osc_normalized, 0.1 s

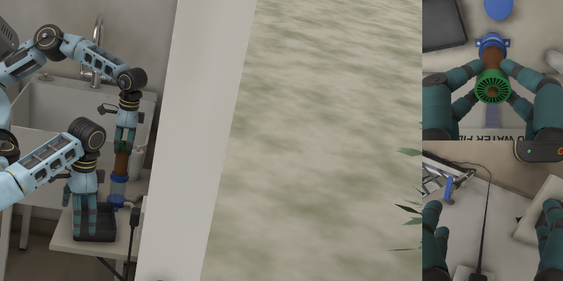R 243 -403 1046, 0 0 -100, 0 100 0, 112, tips 19 -66 131, 19 66 131, -19 66 131, -19 -66 131. L 463 -45 1047, 0 0 -100, 39 92 0, 17, tips 19 16 131, 19 -17 131, -19 -17 131, -19 16 131. Base. Camera -143 -1748 1913, 43 81 -40, 90 -39 17

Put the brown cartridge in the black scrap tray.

[0.000, 0.000, 0.000, 0.000, 0.000, 0.000, -1.00, 0.000, 0.000, 0.000, 0.000, 0.000, 0.000, 0.000, 0.000, 0.000, 0.000, 0.000, 0.000, -0.064, -0.065, 0.047, 0.000, 0.000, 0.000, 0.97, -0.002, -0.013, -0.003, 0.000, 0.013, -0.003, 0.000, 0.013, -0.007, 0.000, -0.018, -0.009, 0.000, 0.000, 0.000]
